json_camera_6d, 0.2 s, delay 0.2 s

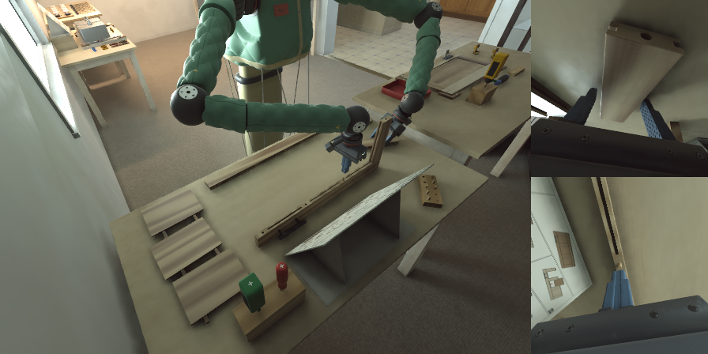R 293 -29 970, 7 72 69, -59 -53 61, 0. L 518 -167 1226, -48 70 54, 18 67 -72, 71. Base. Camera 782, -7 -72 -69
{"right": {"position": [0.293, -0.029, 0.970], "rotation": [-0.805, 0.451, -0.386, -0.589, -0.532, 0.608], "gripper": 0.000}, "left": {"position": [0.518, -0.167, 1.226], "rotation": [0.860, 0.246, 0.446, 0.179, 0.674, -0.717], "gripper": 0.071}, "base": [0.000, 0.000, 0.000]}

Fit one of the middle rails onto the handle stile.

{"right": {"position": [0.287, -0.025, 0.960], "rotation": [-0.805, 0.451, -0.385, -0.589, -0.533, 0.607], "gripper": 0.000}, "left": {"position": [0.519, -0.165, 1.226], "rotation": [0.860, 0.246, 0.448, 0.180, 0.674, -0.716], "gripper": 0.031}, "base": [0.000, 0.000, 0.000]}
